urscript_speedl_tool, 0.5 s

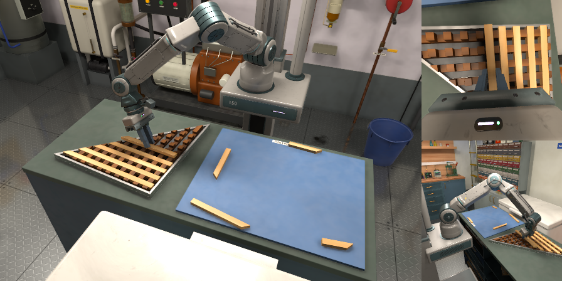R -222 736 886, 31 90 -29, -44 -13 -89, 18. Base. Camera 791, 0 63 77, 100 0 0

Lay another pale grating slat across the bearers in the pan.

speedl(in_tool([-0.006, -0.005, 0.014, 0.17, -0.02, 0.07]), a=5)
rq_move(255)
set_base([0.000, 0.000, 0.000])
